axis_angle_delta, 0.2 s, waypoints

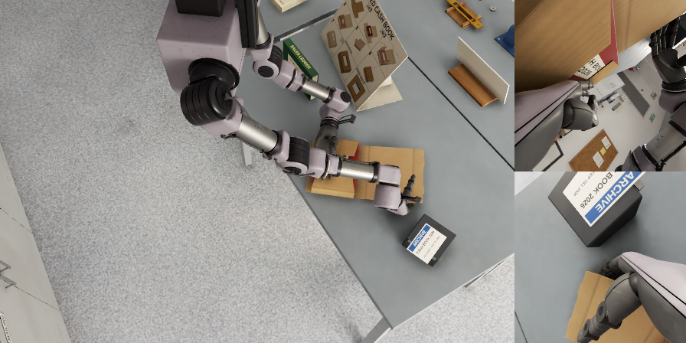R 641 -102 70, 42 83 -37, 9 -45 -89, 96, tips 16 -12 123, 26 105 124, 5 106 125, -16 107 122, -40 103 102. L 357 -24 123, -1 -76 65, 2 65 76, 39, tips 26 -84 91, 30 -138 103, 5 -137 117, -19 -136 106, -44 -122 85. Base. Camera 317 -881 1581, -12 46 -88, 99 17 -5

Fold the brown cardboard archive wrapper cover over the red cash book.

right position: 0.0 0.1 0.3; rotation: 0.84 -0.46 -0.28 1.3; thumb: 0.0 0.0 0.0; index: 0.0 0.0 -0.1; middle: 0.0 0.1 0.0; ring: 0.0 0.0 0.0; little: 0.0 -0.1 0.1
left position: -0.1 0.2 -0.2; rotation: 0.81 -0.58 0.12 0.3; gripper: 4.0; thumb: 0.0 0.0 -0.1; index: 0.0 -0.3 -0.3; middle: 0.0 -0.1 0.0; ring: 0.0 -0.3 -0.3; little: 0.0 0.0 0.0
base: 0.0 0.0 0.0
